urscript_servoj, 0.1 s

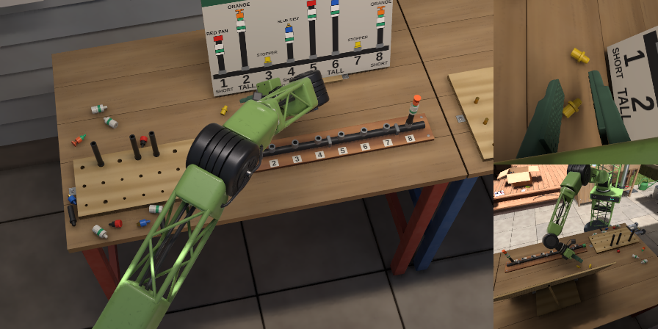R joints 4 66 59 49 77 6, 1076 100 49, -13 74 -65, 57 60 56, 30. Torso joints 641. Base. Camera 64 -457 1736, 44 24 -87, 46 -89 -1
servoj([0.0760, 1.1510, 1.0369, 0.8499, 1.3441, 0.1018])
rq_move(183)
set_torso([0.641])
set_base([0.000, 0.000, 0.0000])

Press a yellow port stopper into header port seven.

servoj([0.0908, 1.1489, 1.0784, 0.9495, 1.3182, 0.2575])
set_base([0.000, 0.000, 0.0001])
